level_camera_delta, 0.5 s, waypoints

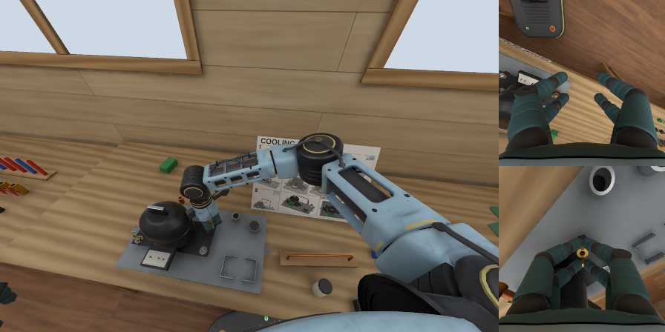R -138 557 268, 0 100 0, 63 -1 -77, 0, tips 19 -6 130, 19 8 131, -19 8 130, -19 -6 130. L -451 373 11, 0 100 0, -96 0 -29, 40, tips 18 28 131, 19 -28 131, -19 -28 131, -19 28 131. Base. Camera 624, 0 72 70, 100 0 0

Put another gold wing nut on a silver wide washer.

R499504499500500500501t500515492i500476486m500479487r500521487 L500500500500500500501t500500500i500500500m500500500r500500500
